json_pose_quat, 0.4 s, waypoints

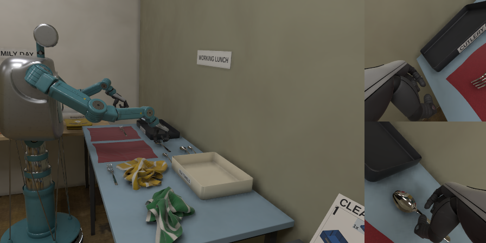R 676 -251 20, 0 0 -100, 99 11 0, 8, tips 18 30 106, 18 63 107, 6 44 74. L 536 269 104, 0 0 -100, -100 0 0, 11, tips 17 -28 106, 18 -66 108, 7 -44 74. Base. Camera 160 -1744 551, 38 89 -24, 92 -38 5
{"right": {"position": [0.676, -0.251, 0.020], "rotation": [0.000, -0.667, -0.745, -0.002], "gripper": 0.008, "thumb": [0.018, 0.030, 0.106], "index": [0.018, 0.063, 0.107], "middle": [0.006, 0.044, 0.074]}, "left": {"position": [0.536, 0.269, 0.104], "rotation": [0.001, 0.708, -0.706, -0.001], "gripper": 0.011, "thumb": [0.017, -0.028, 0.106], "index": [0.018, -0.066, 0.108], "middle": [0.007, -0.044, 0.074]}, "base": [0.000, 0.000, 0.000]}

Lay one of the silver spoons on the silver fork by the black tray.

{"right": {"position": [0.676, -0.251, 0.004], "thumb": [0.018, 0.031, 0.106], "index": [0.018, 0.064, 0.107], "middle": [0.007, 0.044, 0.074]}, "left": {"gripper": 0.012, "index": [0.018, -0.065, 0.108], "middle": [0.007, -0.044, 0.073]}}
